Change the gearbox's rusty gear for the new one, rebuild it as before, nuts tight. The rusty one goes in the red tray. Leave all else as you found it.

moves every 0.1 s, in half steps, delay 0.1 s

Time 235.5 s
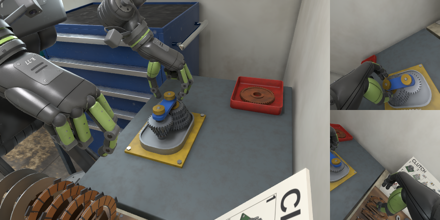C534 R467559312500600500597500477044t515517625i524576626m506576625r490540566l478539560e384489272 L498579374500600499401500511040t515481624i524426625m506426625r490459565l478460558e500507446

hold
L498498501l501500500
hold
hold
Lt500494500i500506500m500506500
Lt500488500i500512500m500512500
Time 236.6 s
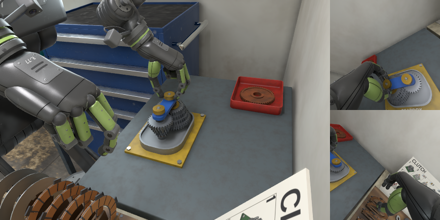C534 R467559312500600500597500477044t515517625i524576626m506576625r490540566l478539560e384489272 L498579374500600500401500511022t515472624i524435625m506435625r490460566l479461559e500507445

Lr500500497l501500497
Lt502474491i498513497m499512496r500500497
Ll501499498
Lr500500497l500500498
hold
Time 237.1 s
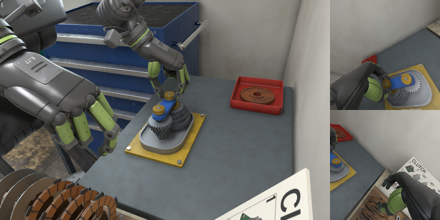C534 R467559312500600500597500477044t515517625i524576626m506576625r490540566l478539560e384489272 L498579374500600500401500511019t515471624i523436625m505437625r491460561l479460554e500507445

Li499512495r500499497l500500498
hold
hold
L500498504500532500500r499499499l500499499e503482528
L501496502497564499500
L501496502497576499500e500474563
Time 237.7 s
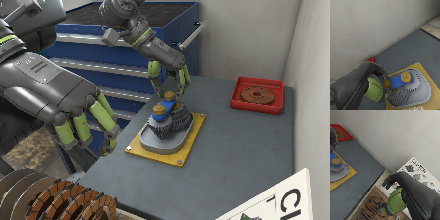C534 R467559312500600500597500477044t515517625i524576626m506576625r490540566l478539560e384489272 L498579375500600500404500526019t517471624i524436625m505438625r490459557l479460552e500506447

L498496501498578501500t498473490m501509496r500499499l500499499
L497496499500578500500e496470554
L497496499497576499500t493474490i498514496r500499499
L498498501500490500500e501506493
Lt489475490i498513496
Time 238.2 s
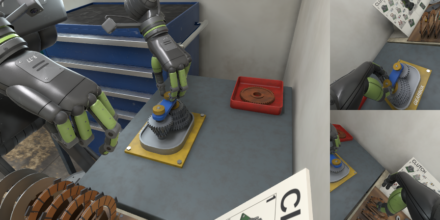C534 R468559312500600500597500477044t515517625i524576626m506576625r490540566l478539560e384488272 L498579375500600500437500578018t523470624i524436625m506438624r490458556l478458551e499499462

hold
hold
hold
L502498504500502500500t495480493i499509497m500509496
Lt497492498i499503499m500504499
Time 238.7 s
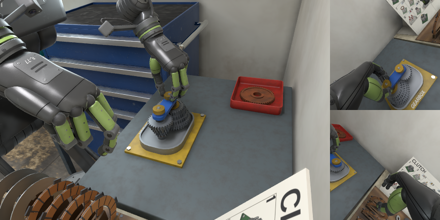C534 R467559312500600500597500477044t515517625i524576626m506576625r490540566l478539560e384488272 L498579374500600500425499566018t519470624i524437625m506437625r490457556l478458551e500501459

Lt500501500i500499500m500499500
L503494505t500503500i500497500m500497500
L503476510t499504500i500495500m500495500
L505458520500498500500t497511500i500488500m500488500r500502503l500501501
L514454545500494500500t496510500m500490500r500502506l501502505
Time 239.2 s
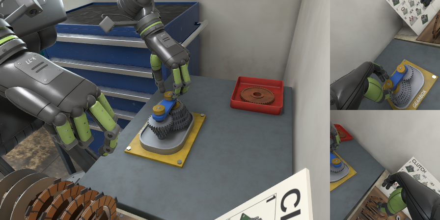C534 R468559312500600500597500477044t515517625i524576626m506576625r490540566l478539560e384489272 L499576375500600501425499566028t519475624i524432625m506432625r490458556l478458551e500500460

L524460569500488500500t497506500i500494500r500502506l500501504e483472569
L530468586500486500500r500500503l500501503e476478584
L533474591500486500500t499500500r500500502l500500502e468486592
L535476592500484500500r500500502e463492591
L535478590500484500500l500500502e457496587
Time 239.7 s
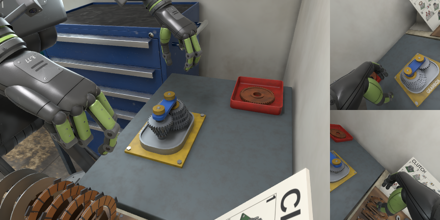C534 R467559312500600500597500477044t515517625i524576626m506576625r490540566l478539560e384489272 L506567396500600500418500557044t516483624i524424625m506424625r490460563l478460556e494494480

L532478589500484500500r500500502e451498585
L532478589500484500500r500500502l500500502e447502581
L533478587500486500500r500500502e446504570
L530480581500486500500
L524484564502488499500l501500501
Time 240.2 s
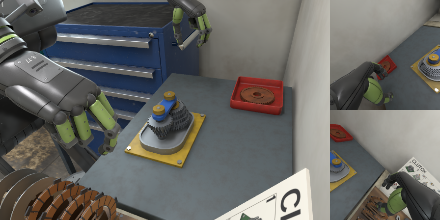C534 R467559312500600500597500477044t515517625i524576626m506576625r490540566l478539560e384489272 L515561420500600499410500545044t515483624i524424625m506424625r490460566l478460559e480494503

L515488544502492499500
L506492521l501501501
hold
hold
hold
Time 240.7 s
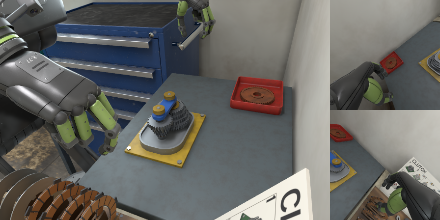C534 R468559312500600500597500477044t515517625i524576626m506576625r490540566l478539560e384489272 L519559428500600500408500540044t515483624i524424625m506424625r490460566l479461560e473496510

hold
hold
hold
hold
hold
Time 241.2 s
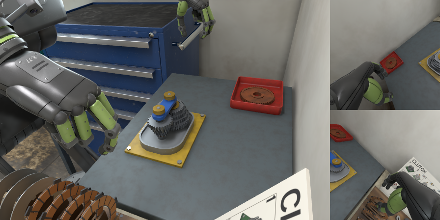C534 R468559313500600500597500477044t515517625i524576626m506576625r490540566l478539560e384489272 L519559428500600500408500540044t515483624i524424625m506424625r490460566l479461560e474495510

hold
hold
hold
hold
hold
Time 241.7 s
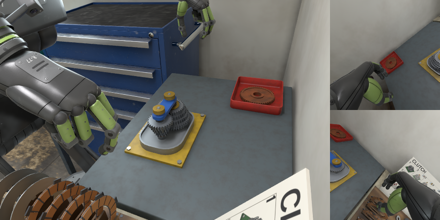C534 R468559312500600500597500477044t515517625i524576626m506576625r490540566l478539560e384489272 L519559428500600500408500540044t515483624i524424625m506424625r490460566l479461560e474495510

done
